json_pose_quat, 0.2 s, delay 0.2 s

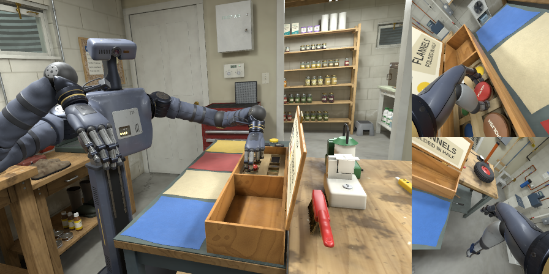R 469 -317 247, 0 0 -100, 100 0 0, 96, tips 15 -12 123, 21 106 124, 4 106 125, -13 107 122, -28 104 102. L 558 243 52, 0 0 -100, -35 94 0, 51, tips 15 -12 124, 24 -78 125, 6 -79 125, -10 -43 56, -22 -42 51. Base. Camera 1039 -618 432, -61 75 -25, 78 62 -7
{"right": {"position": [0.469, -0.317, 0.247], "rotation": [0.001, -0.708, -0.706, 0.000], "gripper": 0.096, "thumb": [0.015, -0.012, 0.123], "index": [0.021, 0.106, 0.124], "middle": [0.004, 0.106, 0.125], "ring": [-0.013, 0.107, 0.122], "little": [-0.028, 0.104, 0.102]}, "left": {"position": [0.558, 0.243, 0.052], "rotation": [0.002, 0.175, -0.985, -0.002], "gripper": 0.051, "thumb": [0.015, -0.012, 0.124], "index": [0.024, -0.078, 0.125], "middle": [0.006, -0.079, 0.125], "ring": [-0.010, -0.043, 0.056], "little": [-0.022, -0.042, 0.051]}, "base": [0.000, 0.000, 0.000]}

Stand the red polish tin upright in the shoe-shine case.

{"left": {"position": [0.558, 0.243, 0.053], "gripper": 0.059, "thumb": [0.015, -0.008, 0.124], "index": [0.023, -0.086, 0.125], "middle": [0.006, -0.086, 0.125], "ring": [-0.010, -0.043, 0.057], "little": [-0.022, -0.041, 0.052]}}
